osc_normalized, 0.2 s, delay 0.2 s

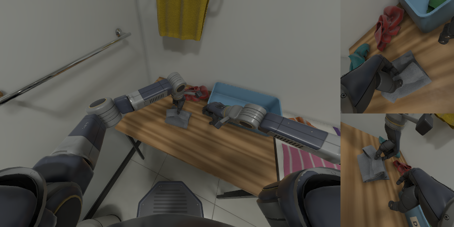R 467 -200 121, 16 7 -98, 89 41 18, 33, tips 15 13 124, 15 80 126, 7 43 74, -10 40 66, -22 39 60. L 536 -54 86, -31 11 -95, -89 32 33, 0, tips 15 -36 124, 16 -56 125, 6 -45 63, -10 -43 56, -22 -42 51. Base. Head 0 52. Camera 109 -1 617, 61 0 -79, 0 -100 0

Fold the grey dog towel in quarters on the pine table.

[0.000, 0.000, 0.000, 0.000, 0.000, 0.000, 0.31, 0.000, 0.000, 0.000, 0.000, 0.000, 0.000, 0.000, 0.000, 0.000, 0.000, 0.000, 0.000, 0.000, 0.000, 0.000, 0.056, -0.022, -0.059, 0.022, 0.057, -0.001, 1.00, 0.000, 0.000, 0.000, 0.000, 0.000, 0.000, 0.000, 0.000, 0.000, 0.000, 0.000, 0.000, 0.000, 0.000, 0.000, 0.000, 0.000, 0.000, 0.000, 0.000]
